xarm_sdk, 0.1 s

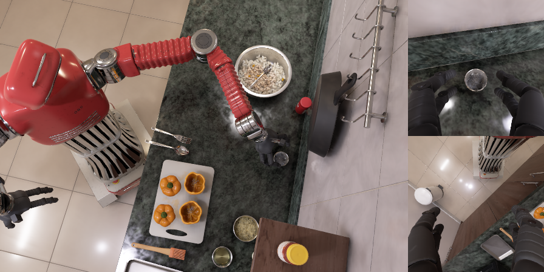R 380 -200 290, 0 0 -100, 0 100 0, 126, tips 18 -74 147, 18 74 147, -18 74 147, -18 -74 147. L 639 619 78, 54 34 -77, 53 -84 0, 73, tips 18 45 147, 18 -45 147, -18 -45 147, -18 45 146. Camera 727 224 1412, -22 14 -97, 53 85 0
right.set_servo_cartesian([380.4, -200.3, 289.9, -180.0, -0.1, -180.0])
right.set_gripper_position(850)
right.move_thumb(18.4, -73.8, 146.7)
right.move_index(18.4, 73.7, 146.7)
right.move_middle(-18.4, 73.7, 146.7)
right.move_ring(-18.4, -73.7, 146.7)
left.set_servo_cartesian([639.0, 619.1, 78.0, -179.9, -40.0, 32.3])
left.set_gripper_position(493)
left.move_thumb(18.3, 44.5, 146.7)
left.move_index(18.4, -44.6, 146.8)
left.move_middle(-18.4, -45.0, 146.9)
left.move_ring(-18.4, 44.7, 146.2)

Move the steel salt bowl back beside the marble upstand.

right.set_servo_cartesian([379.8, -200.4, 290.2, -180.0, 0.0, -180.0])
right.move_ring(-18.4, -73.6, 146.7)
left.set_servo_cartesian([606.2, 598.1, 112.3, -179.9, -39.9, 32.3])
left.set_gripper_position(494)
left.move_thumb(18.3, 44.1, 146.6)
left.move_middle(-18.4, -44.6, 146.4)
left.move_ring(-18.4, 44.4, 146.1)
